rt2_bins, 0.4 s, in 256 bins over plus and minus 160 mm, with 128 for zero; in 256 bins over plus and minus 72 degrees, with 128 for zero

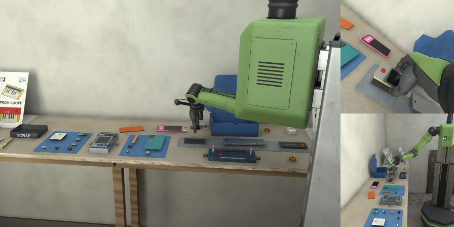R 483 -532 82, -6 -5 -100, 35 -93 3, 54, tips 15 11 124, 24 80 125, 6 80 125, -10 42 56. Base. Camera -100 837 675, 44 -84 -34, -89 -46 0

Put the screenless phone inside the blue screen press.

0 128 128 137 128 128 128 150 128 128 128 128 128 128 128 128 128 128 128 128 128 128 128
